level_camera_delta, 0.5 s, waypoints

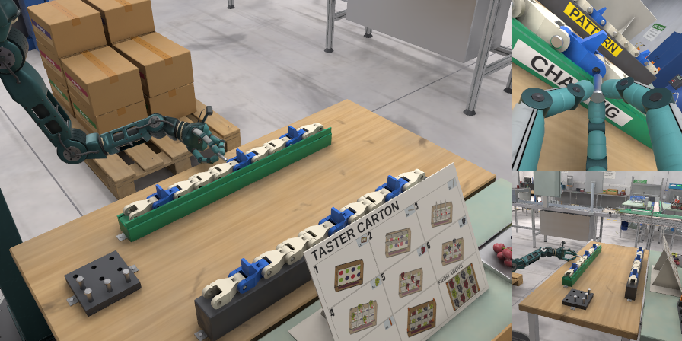R -144 862 1261, 60 0 -80, -79 -17 -59, 10, tips 0 -13 153, 12 7 152, -12 7 152. Base. Camera 921, -2 59 81, 100 4 0

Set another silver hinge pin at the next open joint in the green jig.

R512501487500500500490t500509496i489492494m510494495 B500500500
